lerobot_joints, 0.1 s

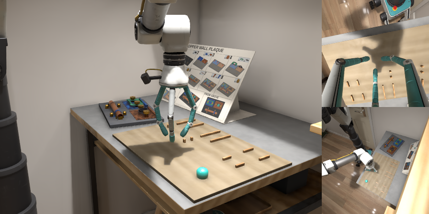R joints 75 84 -113 131 62 -64 20, 345 -392 72, 0 0 -100, 83 56 0, 42, tips 0 -27 199, 23 14 199, -24 14 199. Torso joints 478. Base. Camera -274 -927 406, 69 66 -29, 69 -73 -1
{"j1.pos": 75.0, "j2.pos": 84.2, "j3.pos": -112.7, "j4.pos": 130.9, "j5.pos": 61.8, "j6.pos": -63.8, "j7.pos": 19.8, "grip.pos": 24, "thumb_x.pos": 0.0, "thumb_y.pos": -27.5, "thumb_z.pos": 199.1, "index_x.pos": 23.3, "index_y.pos": 13.8, "index_z.pos": 199.0, "middle_x.pos": -23.8, "middle_y.pos": 13.6, "middle_z.pos": 199.2, "t1.pos": 477.8, "forward.pos": 0.0, "left.pos": 0.0, "turn_left.pos": 0.0}

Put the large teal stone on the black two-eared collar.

{"j1.pos": 74.0, "j2.pos": 92.7, "j3.pos": -111.5, "j4.pos": 127.2, "j5.pos": 65.5, "j6.pos": -60.5, "j7.pos": 6.6, "grip.pos": 24, "thumb_x.pos": 0.0, "thumb_y.pos": -27.5, "thumb_z.pos": 199.0, "index_x.pos": 23.3, "index_y.pos": 13.9, "index_z.pos": 198.9, "middle_x.pos": -23.8, "middle_y.pos": 13.7, "middle_z.pos": 199.1, "t1.pos": 477.8, "forward.pos": 0.1, "left.pos": 0.0, "turn_left.pos": 0.0}
